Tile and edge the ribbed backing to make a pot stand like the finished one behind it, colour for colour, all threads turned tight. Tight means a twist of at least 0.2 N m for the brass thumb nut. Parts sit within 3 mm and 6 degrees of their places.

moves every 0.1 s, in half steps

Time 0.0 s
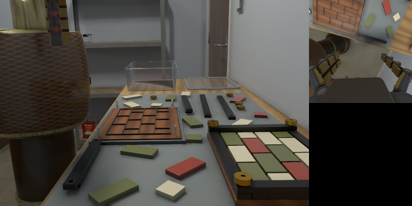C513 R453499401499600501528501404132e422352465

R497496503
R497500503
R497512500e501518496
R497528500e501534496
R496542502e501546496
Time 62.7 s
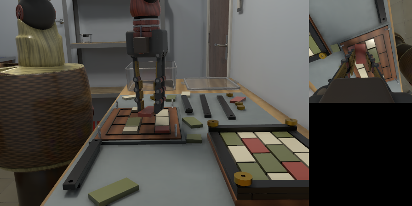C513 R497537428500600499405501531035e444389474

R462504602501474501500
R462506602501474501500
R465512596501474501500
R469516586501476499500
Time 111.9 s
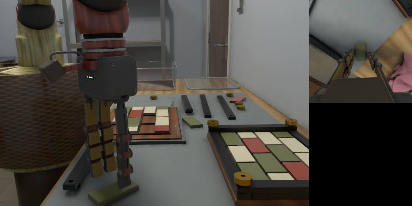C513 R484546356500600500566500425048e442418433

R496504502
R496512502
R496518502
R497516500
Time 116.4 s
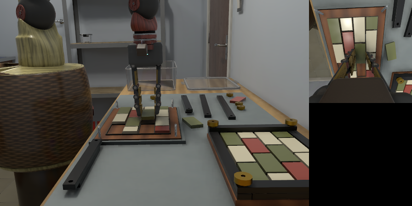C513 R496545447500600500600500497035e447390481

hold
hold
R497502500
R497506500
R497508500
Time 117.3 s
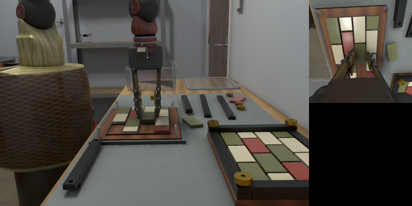C513 R496547447500600500600500497035e448391480

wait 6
R497496500500500500510
R497496500500500500509
hold
hold
hold
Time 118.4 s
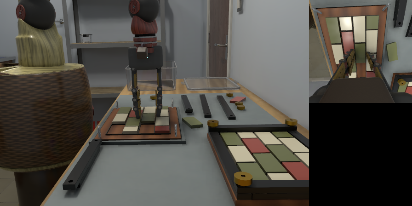C513 R496547446500600500600500497044e448391480

hold
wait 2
R499478501500500500503
R504460507500502500500
R529452525499508499500
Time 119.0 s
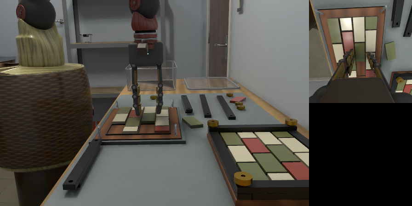C513 R497543447500600500600500496044e446389481

R554460548500512500500
R577470561500514500500
R587480565500516500500
R586488567500518500500
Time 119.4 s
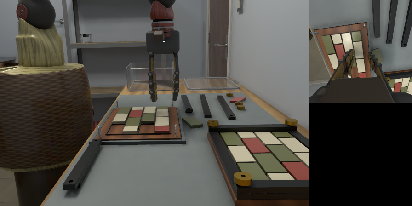C513 R511538458500600499599500487047e450388488

R586488567501518499500
R587490568501516499500
R587494568501516499500
R587496568501518499500
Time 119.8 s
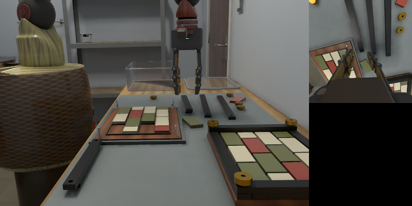C513 R527536469499600499597501476047e460391494

R588496567503518497500
R586498567503516497500
R587500565501516499500
R586502567501518499500
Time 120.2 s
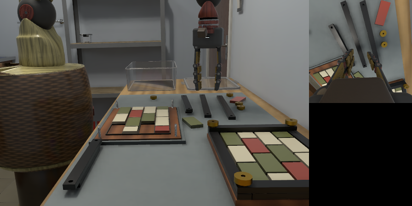C513 R547537485499600500593501463047e470397500

R587504568501518499500
R587506568500516497500
R586510567500516497500
R581516563501516499500
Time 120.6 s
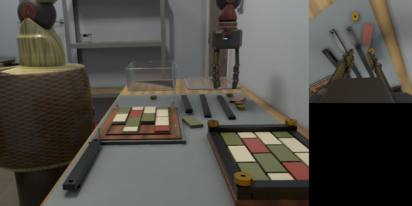C513 R566539498499600499588500452047e481407507

R571520556501514499500
R551526539501510499500
R528524523501508496500
R509520508
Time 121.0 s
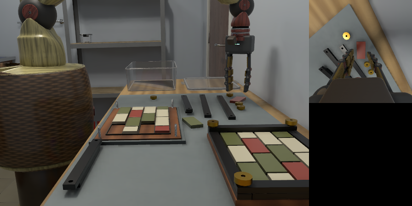C513 R577544507499600500584501445047e489416511

R500510503
hold
R497500500
hold
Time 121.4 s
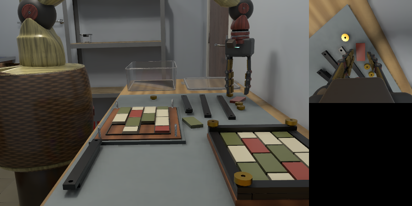C513 R578546507500600500583500444047e490417511

hold
hold
R497506500500502500500
R497514500
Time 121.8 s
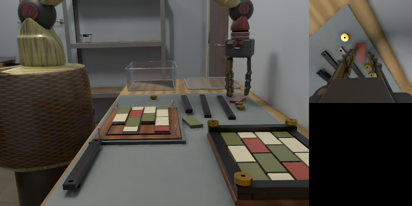C513 R578547507500600500583500444047e490418511

R497520500500502500500
R500516500
R497512500
R497506500
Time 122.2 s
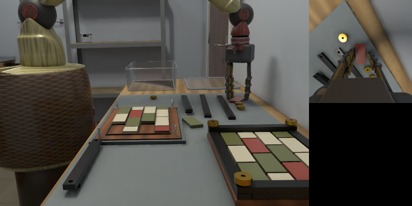C513 R578551507500600500582500443047e491420511

hold
R499498501
R499496501500500500475
hold
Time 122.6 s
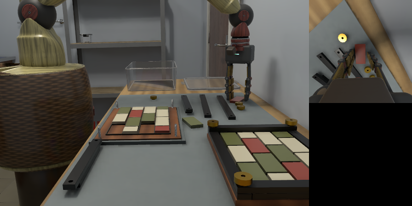C513 R578552507500600500582500443047e491421510

hold
hold
hold
hold
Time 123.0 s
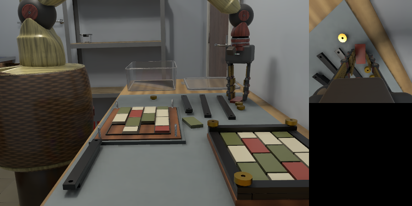C513 R578552507500600500582500443035e491421510

hold
hold
hold
hold
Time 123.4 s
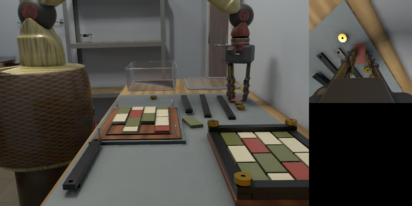C513 R578552507500600500582500443035e491421510

R493478499
R486462492500498500500
R465448470499492499500
R443450449499488501500
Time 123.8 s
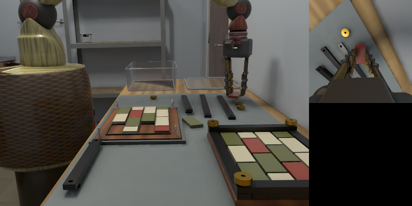C513 R573545503501600500584499446035e488415509

R429458433500486500500
R423470427499484501500
R420480425499484501500
R420482425499484501500
